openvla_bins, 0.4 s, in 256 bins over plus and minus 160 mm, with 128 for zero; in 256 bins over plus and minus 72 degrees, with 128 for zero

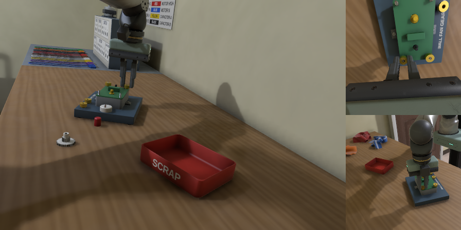R -135 -95 796, -14 94 32, -99 -14 -2, 16. Camera 256, 14 -94 -32

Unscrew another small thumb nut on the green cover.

128 128 128 141 42 99 0
